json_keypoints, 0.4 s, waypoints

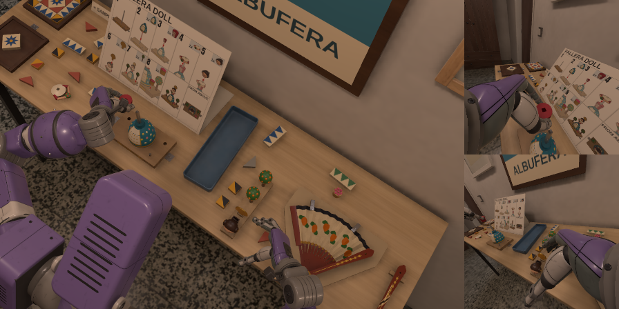R 441 -171 156, -18 68 -71, 97 26 0, 96, tips 15 -12 123, 21 106 124, 4 106 125, -13 107 122. L 548 331 200, 63 -13 -76, -20 -98 1, 18, tips 16 -23 124, 15 -67 125, 7 -45 62, -10 -43 56. Base. Camera 65 -292 1383, 40 22 -89, 58 -81 6
{"right": {"points": [462.7, -252.9, 240.8, 384.7, -186.2, 155.8, 496.8, -156.2, 155.7], "thumb": [14.9, -12.1, 123.1], "index": [21.1, 105.7, 124.2], "middle": [4.0, 106.3, 125.3], "ring": [-12.5, 106.7, 121.6]}, "left": {"points": [472.3, 347.0, 291.2, 544.3, 312.1, 199.7, 552.0, 349.6, 199.5], "thumb": [16.3, -22.7, 124.0], "index": [14.7, -66.6, 125.1], "middle": [6.8, -45.3, 62.4], "ring": [-10.0, -43.1, 56.1]}, "base": [0.0, 0.0, 0.000]}

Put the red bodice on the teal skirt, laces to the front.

{"right": {"points": [461.7, -254.1, 240.4, 383.8, -187.2, 155.4, 495.9, -157.3, 155.4], "thumb": [14.9, -12.0, 123.1]}, "left": {"points": [477.1, 307.5, 297.7, 553.8, 294.0, 205.7, 554.3, 317.0, 205.6], "thumb": [17.9, -45.4, 117.8], "index": [18.8, -44.6, 118.0], "middle": [6.8, -43.9, 63.3], "ring": [-9.9, -42.6, 56.1]}, "base": [0.1, 0.1, 0.000]}
